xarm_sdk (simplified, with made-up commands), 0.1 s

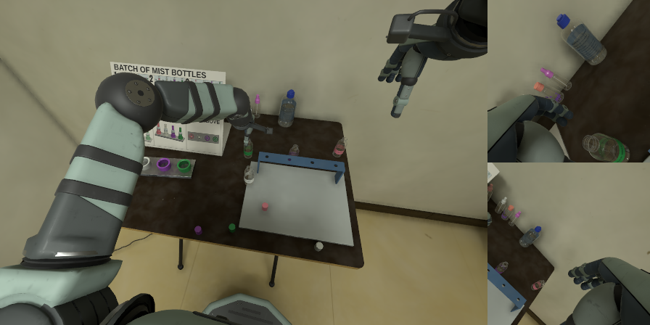R 484 -150 440, 0 0 -100, 100 0 0, 81, tips 13 -10 103, 18 89 104, 3 90 105, -11 90 102. L 656 124 111, 0 1 -100, -100 -6 0, 65, tips 13 0 104, 20 -78 105, 5 -78 105, -9 -34 56. Base. Head 13 52. Camera 128 17 650, 60 14 -79, 22 -97 0
right.set_servo_cartesian([484.2, -150.2, 439.6, -179.9, 0.0, 90.0])
right.set_gripper_position(850)
right.move_thumb(12.5, -10.3, 103.3)
right.move_index(17.8, 89.0, 104.3)
right.move_middle(3.3, 89.6, 105.3)
right.move_ring(-10.6, 89.9, 102.2)
left.set_servo_cartesian([656.3, 123.9, 111.0, -179.8, 0.5, -86.5])
left.set_gripper_position(686)
left.move_thumb(12.8, -0.5, 104.4)
left.move_index(19.6, -78.2, 105.4)
left.move_middle(5.2, -78.2, 105.2)
left.move_ring(-8.5, -33.6, 55.5)
base.move(0.0, 0.0, 0.0)
head.move(13.0, 52.0)

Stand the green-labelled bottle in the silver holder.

right.set_servo_cartesian([484.1, -150.3, 439.7, -180.0, 0.0, 90.0])
left.set_servo_cartesian([654.5, 122.9, 96.2, -179.8, 0.5, -86.5])
left.set_gripper_position(569)
left.move_thumb(12.8, -7.5, 104.4)
left.move_index(19.6, -72.2, 105.4)
left.move_middle(5.2, -71.2, 105.2)
left.move_ring(-7.8, -33.6, 55.6)
